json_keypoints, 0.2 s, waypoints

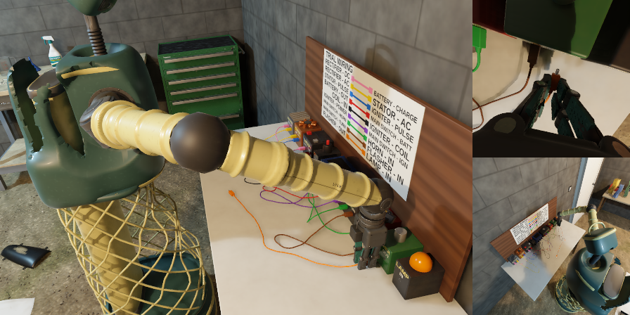R 752 -591 60, -1 1 -100, 2 -100 -1, 13. Base. Camera 356 -1246 850, 8 86 -51, 99 -14 -9
{"arm": {"points": [753.3, -591.6, 180.2, 752.1, -574.3, 60.3, 752.9, -607.1, 60.1]}, "base": [0.0, 0.0, 0.000]}

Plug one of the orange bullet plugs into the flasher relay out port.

{"arm": {"points": [764.0, -592.3, 178.3, 764.2, -582.1, 58.4, 764.7, -602.1, 58.3]}}
